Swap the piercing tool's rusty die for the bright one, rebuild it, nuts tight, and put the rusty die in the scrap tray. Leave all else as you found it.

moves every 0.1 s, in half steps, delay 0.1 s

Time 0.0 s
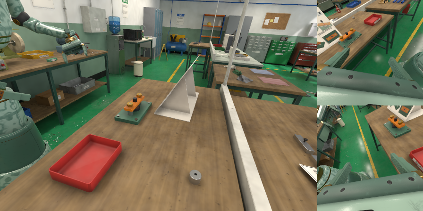C527 R391555369530550581591511460110e309498316 L384552488545548425412537471110e290504527

hold
B501500500
B504500500
B509500500
B513500500
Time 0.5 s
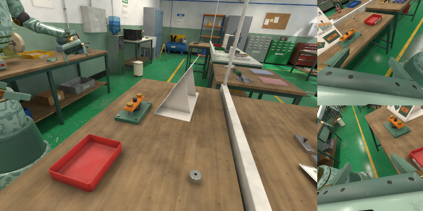C527 R392554369530550581591511460110e310498316 L385552488545548425412538471110e291504527

B517500500
B521500500
B525501500
B528501500
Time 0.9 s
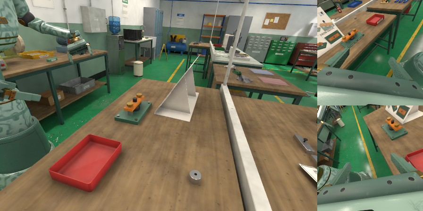C527 R400555369530550581591511460110e317498316 L393552488545548425412538471110e298504527

B530500500
B533500500
B534500500
B535500500
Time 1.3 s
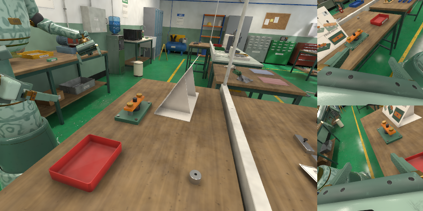C527 R414555370530550581591511460110e330498317 L406552489545548425412537471110e311504528

B536501500
B536501500
B535500501
B534500501
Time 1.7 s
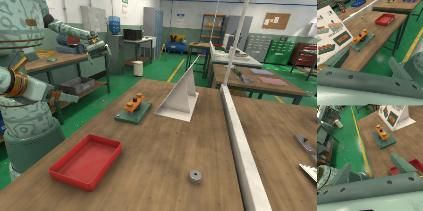C527 R430555371530550581591511460110e345498318 L422552490545548425412537471110e326504529

B533501500
B531501500
B527500500
B525500500
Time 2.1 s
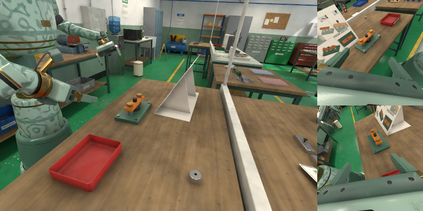C527 R444555372530550581591511460110e359498319 L436552491545548425412537471110e340504530

B521500500
B518500500
B514500500
B509500500
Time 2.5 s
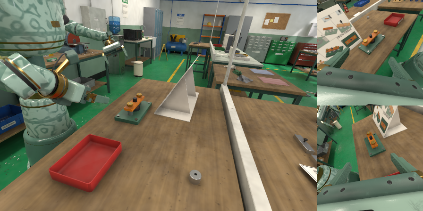C527 R452555372530550581591511460110e369498319 L444552491545548425412537471110e350504530

hold
hold
hold
R500502500 L500502500
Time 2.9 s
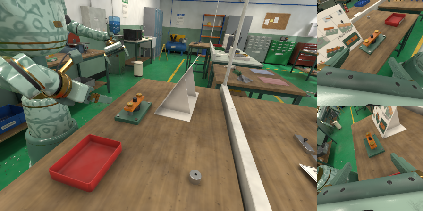C527 R453555372530550581591511460110e371498319 L446552491545548425412537471110e352504530

R502510501e504504493 L502510501e502502515
R502520501e505512487 L500522500e504508524
R500530500e507522485 L500530500e504518524
R498540499e507530488 L498538499e507526520
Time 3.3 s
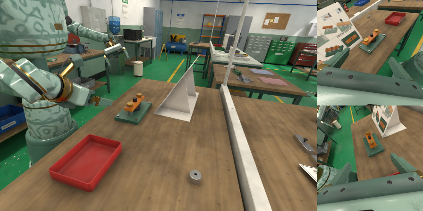C527 R454558373530550581591511460110e372500318 L446556491545548425412537471110e352505533

R498548499e507534492 L498546499e507532516
R500552500e508538495 L501552503e507534511
R500548500e505538496 L502548501e505536510
R499540497e503536495 L500540500e504534512
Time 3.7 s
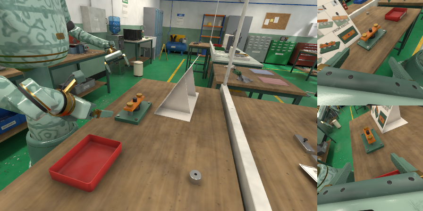C527 R453569373530550581591511460110e374507317 L446566491545548425412537471110e354512536

R498540499e503536495 L498540499e504534509
R499542502e503536495 L500542500e503536507
R500540500e503536495 L500540500e502536508
R500540500e503538495 L499540502e502536508
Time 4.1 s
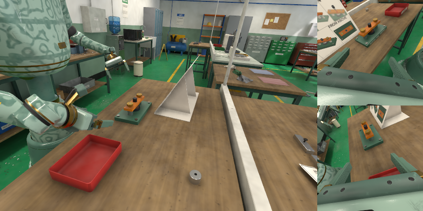C527 R453578373530550581591511460110e374515316 L446575491545548425412538471110e355519538

R500542500e502538497 L499542502e503536507
R500542500e503538495 L498542499e505536508
R498542499e503538495 L500540500e505536508
R500542500e502538497 L500542500e503536507
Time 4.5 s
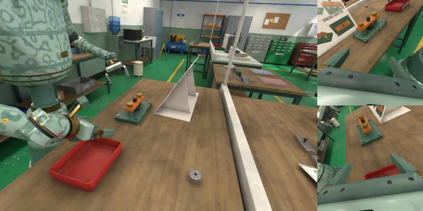C527 R453587373530550581591511460110e375523315 L446584491545548425412538471110e355527540

R500538500e503536495 L500540500e503536507
R500540500e503536495 L500540500e503536507
R497546498e503538495 L500540500e503536507
R495560497e505540499 L503542499e504536509
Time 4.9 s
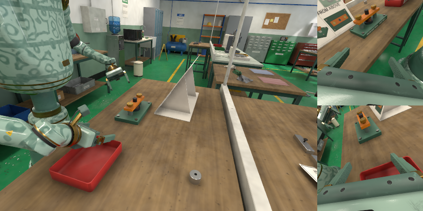C527 R454592373532548582591508460109e375531313 L445593492545548425412538471110e356535541

R495574497e512544500 L504544498e504536509
R508502495501500503500 L508488495e498492503
hold
hold
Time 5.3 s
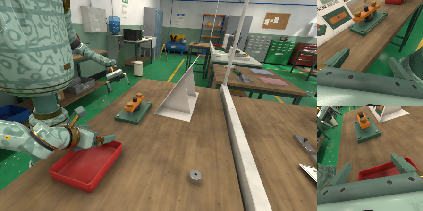C527 R455593372535546582592500461110e373534313 L446595491546548425412538471110e356538542

hold
hold
R498496499 L501492494503504495500
R500488500 L504482486504510489500
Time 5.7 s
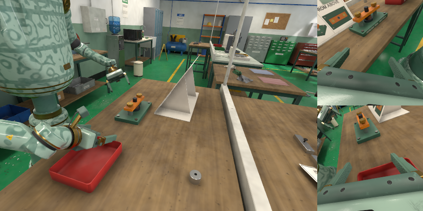C527 R455593373533547582592504460110e374534313 L446595491545548425412538471110e356538542

R504472500500500504500 L507468476509520482500
R509458501500502507500 L511454467511528474500
R520442502498504511500 L514438453514536462500
R529432501497504517500 L516426442516544454500
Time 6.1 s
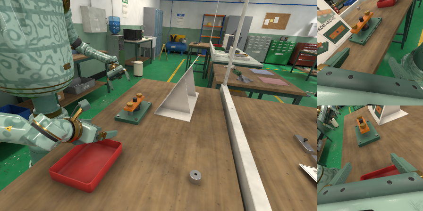C527 R456586373532549581591507459110e375530310 L448586485540547421416554489110e359537543

R541432501496506523500 L518422439516550446500
R553436501494510529500 L517428436516552442500
R567448498490514532500 L517440433516554435500
R574464493488518535500 L516454435515556432500
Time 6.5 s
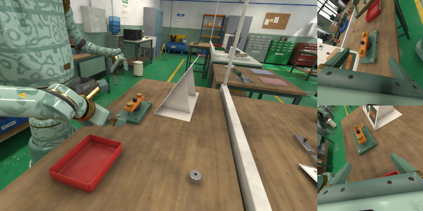C527 R466572373527558577586522454110e385522304 L452571472528544415448582525110e368538543

R585480486483524536500 L514470434514560429500e562530455
R594494479477528538500 L514484434513562424500
R596502471477534535500 L512496437512564421500
R598504465475538530500 L512500442512564421500
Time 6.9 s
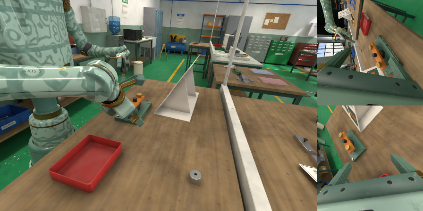C527 R485569371522574564568536436110e403520308 L456565457512543411513589544110e381544535

R596506457471540525500 L509500447511564420500
R593504451470542519500 L506500450508566421500e557508448
R589502444471544513500 L507502457507566422500e555504451
R588500439472546509487 L506500462507568422500e555498456
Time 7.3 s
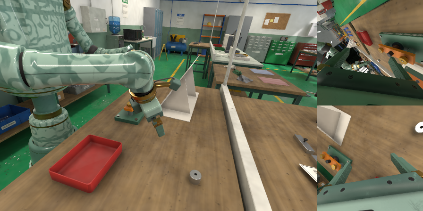C527 R506570361523588541539530413110e422517318 L458566446494549413578557527110e394547524

R584492434472548504500 L506500466507568422500
R581482432472550500477 L509498470507570422500
R571472433474548496500 L509498477506572424500
R563466438476544493485 L510496483506576427500
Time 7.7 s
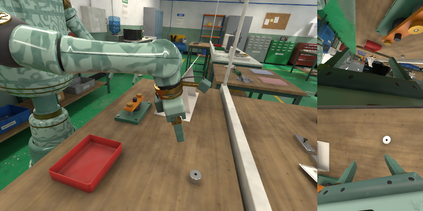C527 R524568348530594513504512401078e435511329 L460566439482561423598503480110e405546515

R551468446480538490500 L513494489506576431500e547482465
R538470455485530491494e526468523 L516490493506578431500e544480466
R526478469490520494500e517472515 L517486499507580434500e544474470
R516486481494512494500e510484511 L520482505509582438496e543470475
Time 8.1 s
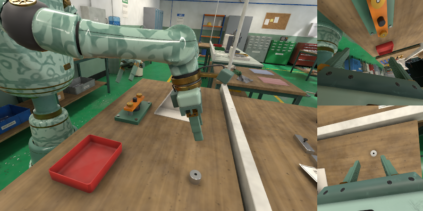C527 R535560337536593493479501402057e442504336 L463564437476576439561463430110e416542508

R507494492 L524478510512584442500e545466476
L528474515515586444485e543464479
L533470520517588448500
L538466523519588453482
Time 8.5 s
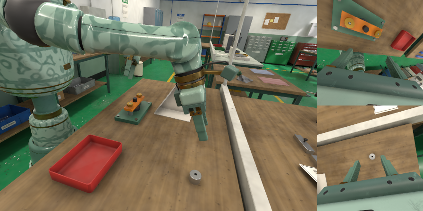C527 R536559335537592490475500403057e444501337 L469560440480591462488460409093e425534503

R499500502 L540464526521588457500e547442500
L539464528524582463487e545434511
L535468528525572470500e539434512
L528472524521558480496e527450505
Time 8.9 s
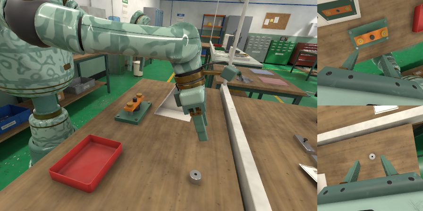C527 R536560335538592490475500403057e444502337 L478552446493599488427487433062e435522503

L520480517514540488500e519466504
L513486510510524492500e513474505
L506492506505512496500e507484504
Le502494501
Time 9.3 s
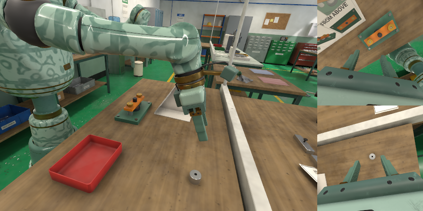C527 R536560335538592490475500403057e444502337 L482548449500600500411500455058e440514504

hold
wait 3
L497500501
hold
hold
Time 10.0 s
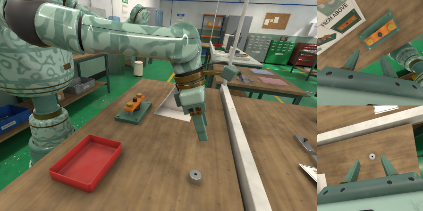C527 R536560335538592490475500403057e444501337 L482548449500600500411500455058e440513504

L498498499
hold
L498500499
R500508500e503504499 L500508500e505496508
R500524500e503516495 L500522500e512498514
R500538500e503530490 L499536502e513510517
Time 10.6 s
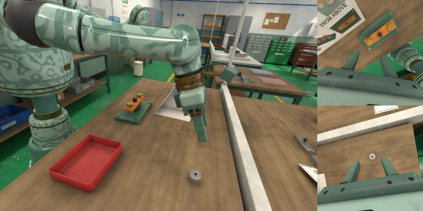C527 R536561335538592490475500403057e444502337 L481550449500600500411500455058e440513505

R500548500e502538492 L499548502e512522514
R500548500e504540493 L500548500e510528511
R498540499e503538490 L500542500e509528508
R498538499499500502500e503536490 L499538502e509526508
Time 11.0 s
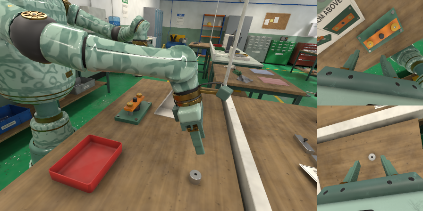C527 R537571335537592490475500403057e444509336 L481560449500600500411500455058e443517508

R498540499e503538488 L499538502e511528509
R499540502e502540485 L500540500e512532507
R500540500e500542484 L498542499e512532507
R500540500e500540484 L497542501e512530507
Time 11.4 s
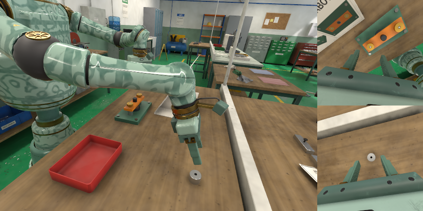C527 R537581335537592490475499403057e445518333 L482569449500600500411500455058e445523510

R497540501e500540484 L499540502e514528508
R498532499e500536481 L499532502e514524508
R500518500501500498500e500526481 L498518499e515512507
R500502500 L498504499e509498505
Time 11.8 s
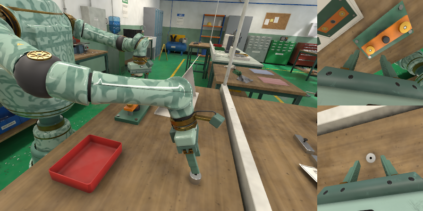C527 R537588335537592490475499403057e445526330 L481577449500600500411500455058e448530512

R497496501
hold
hold
hold
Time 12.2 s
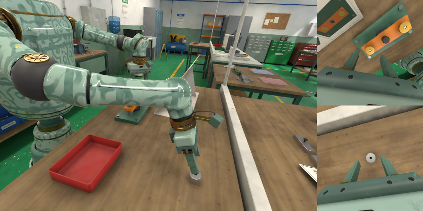C527 R536588335537592490475500403057e445527328 L481577449500600500411500455058e449529513

R503514499 L500504500500508500497
R503526499500500500496 L497508501500518500490
R504538500 L499516502500534500500
R504546500 L499522502500544500496
